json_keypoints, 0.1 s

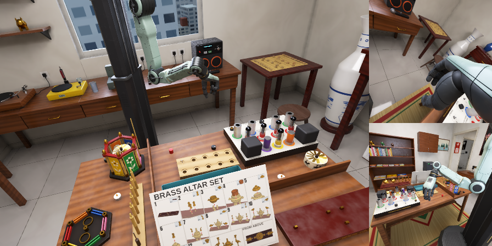R 438 -24 229, 0 0 -100, 55 83 0, 40, tips 20 26 149, 31 86 150, 9 85 150, -13 49 79. Base. Camera 561 -1197 818, -22 80 -56, 98 19 -10
{"arm": {"points": [437.8, -23.8, 348.6, 421.1, -49.2, 228.6, 454.2, 1.0, 228.5], "thumb": [19.6, 26.2, 148.9], "index": [31.0, 85.5, 149.5], "middle": [8.5, 85.3, 150.3], "ring": [-13.3, 48.6, 79.3]}, "base": [0.0, 0.0, 0.000]}

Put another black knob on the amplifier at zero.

{"arm": {"points": [438.8, -22.9, 348.4, 422.0, -48.3, 228.5, 455.2, 2.0, 228.4], "thumb": [19.8, 25.8, 148.3], "index": [31.0, 85.7, 149.6], "middle": [8.6, 85.3, 150.3], "ring": [-13.3, 48.3, 78.9]}, "base": [22.2, -1.0, -0.095]}
